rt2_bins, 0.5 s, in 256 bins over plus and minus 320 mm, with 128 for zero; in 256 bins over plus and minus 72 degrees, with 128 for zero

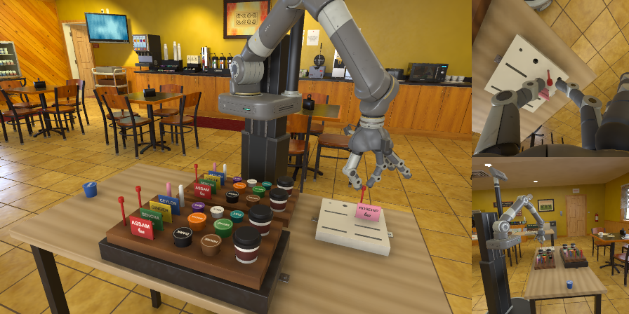R 194 583 120, -7 4 -100, -85 53 8, 19, tips 0 -23 176, 30 125 157, 0 20 178, -30 125 157. Base. Camera 1004 790 478, -70 -62 -36, -67 74 1

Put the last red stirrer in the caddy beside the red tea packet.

0 128 128 125 128 128 128 255 128 130 128 128 128 128 128 126 128 128 128 128 128 128 128
